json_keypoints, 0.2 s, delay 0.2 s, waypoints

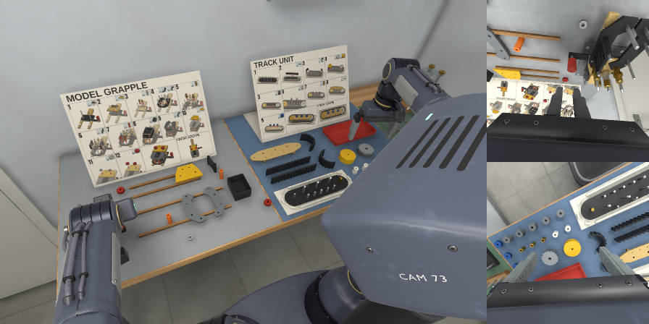R 410 -454 162, 0 0 -100, 34 94 0, 110. L 427 328 143, 64 2 -77, -2 100 1, 18. Base. Camera -43 204 749, 61 -29 -73, -39 -92 4
{"right": {"points": [409.7, -453.9, 281.7, 387.7, -514.7, 161.5, 432.2, -392.6, 161.9]}, "left": {"points": [350.5, 325.3, 234.5, 427.0, 346.8, 142.7, 427.9, 309.0, 142.3]}, "base": [0.0, 0.0, 0.000]}

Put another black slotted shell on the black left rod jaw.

{"right": {"points": [409.9, -454.4, 281.3, 388.7, -515.3, 161.0, 432.2, -392.8, 161.6]}, "left": {"points": [428.5, 223.4, 229.5, 481.1, 246.9, 122.5, 484.1, 209.2, 122.5]}, "base": [0.0, -0.2, 0.000]}
